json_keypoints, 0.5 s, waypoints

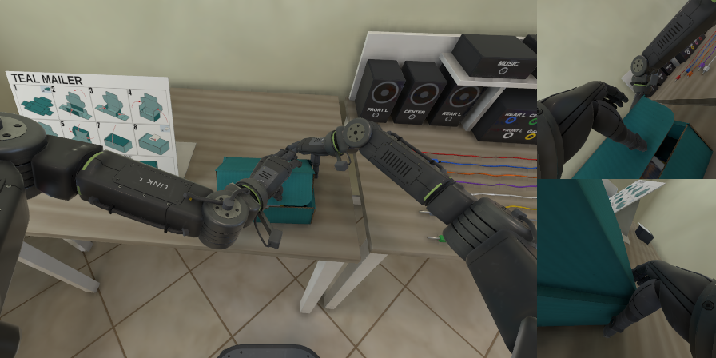R 597 -91 855, 0 20 -98, 49 86 18, 81, tips 13 -11 103, 18 89 104, 3 90 105, -10 89 102, -23 86 87. L 457 -42 975, 48 -33 -81, -67 46 -58, 70, tips 12 3 105, 18 -79 106, 3 -79 105, -11 -80 102, -23 -80 90. Base. Head 0 52. Camera 129 0 1400, 61 0 -79, 0 -100 0
{"right": {"points": [597.4, -115.5, 972.5, 572.6, -134.2, 846.1, 621.6, -48.1, 863.8], "thumb": [12.6, -11.0, 103.1], "index": [17.9, 88.9, 103.9], "middle": [2.8, 89.7, 105.0], "ring": [-10.2, 89.5, 101.8], "little": [-23.2, 86.4, 86.6]}, "left": {"points": [399.4, -2.7, 1072.4, 427.3, -21.5, 948.8, 487.4, -62.5, 1001.1], "thumb": [12.5, 3.4, 105.1], "index": [17.7, -79.0, 105.7], "middle": [3.4, -78.7, 105.2], "ring": [-10.6, -80.4, 101.9], "little": [-23.3, -79.8, 89.9]}, "base": [0.0, 0.0, 0.000], "head": [0.000, 0.906]}

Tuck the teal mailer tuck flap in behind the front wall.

{"right": {"points": [597.5, -115.7, 972.3, 572.8, -134.2, 846.0, 621.5, -48.5, 863.7], "thumb": [12.9, -10.8, 102.4], "index": [18.0, 89.0, 103.9], "middle": [2.8, 89.8, 105.0], "ring": [-10.1, 89.7, 101.8], "little": [-23.4, 87.7, 86.0]}, "left": {"points": [458.5, -22.4, 1056.7, 469.1, -29.4, 933.5, 516.5, -61.7, 954.6], "thumb": [13.4, -18.8, 106.0], "index": [17.7, -67.8, 105.9], "middle": [3.4, -72.8, 105.2], "ring": [-10.6, -80.2, 102.0], "little": [-23.5, -81.1, 89.8]}}
